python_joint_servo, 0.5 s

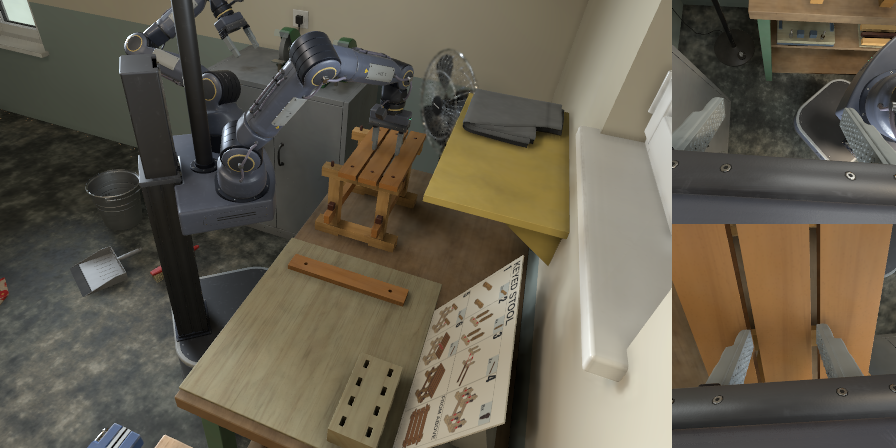R joints 14 28 28 91 -34 72 156, 481 -219 263, -1 0 -100, -74 67 1, 60. L joints -45 -66 -31 112 -31 99 -40, 190 382 376, 43 -44 -79, -71 -70 0, 110. Torso joints 564. Base. Camera -101 -1291 928, 30 72 -62, 94 -34 5
right.servo_j([0.250, 0.482, 0.484, 1.587, -0.590, 1.265, 2.721])
right.gripper.move(0.060)
left.servo_j([-0.785, -1.153, -0.544, 1.947, -0.547, 1.720, -0.690])
left.gripper.move(0.110)
torso.move(0.564)
base.move(0.000, 0.000, 0.000)

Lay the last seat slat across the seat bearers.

right.servo_j([0.231, 0.451, 0.490, 1.534, -0.561, 1.342, 2.698])
